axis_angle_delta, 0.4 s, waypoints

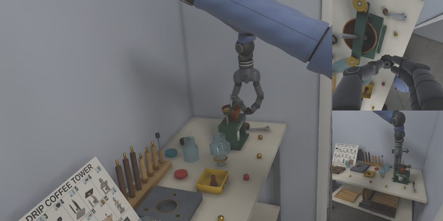R 327 -832 986, -1 0 -100, -99 16 1, 18, tips 0 -21 176, 15 19 178, -15 20 179. Base. Camera 506 687 1620, 11 -92 -37, -99 -6 -13

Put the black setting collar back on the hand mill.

position: 6.6 -7.3 9.0; rotation: -0.01 -0.01 -1.00 12.1; gripper: 0.3; thumb: 0.0 0.7 -0.3; index: 0.0 -0.6 -0.2; middle: 0.0 -0.6 -0.2
base: 0.0 0.0 0.0
